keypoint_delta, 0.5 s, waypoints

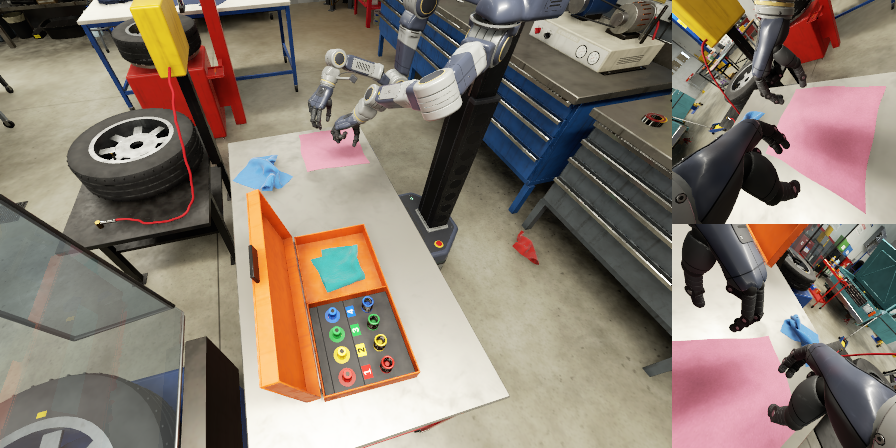R -60 702 1118, 0 100 0, -58 0 -81, 48, tips 14 15 124, 24 78 125, 6 78 125, -10 41 66, -22 39 60. L 34 704 991, 0 100 0, 89 0 -46, 48, tips 14 -15 125, 24 -78 126, 7 -78 126, -10 -40 66, -21 -39 59. Base. Camera 817, -1 77 63, 100 1 0

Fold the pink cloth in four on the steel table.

R508539567527500473474500525t500499500i500500500m500501500r500500500l500500500 L475538507510501531486499465t500501500i500500500m500499500r500500500l501500500 B500500500
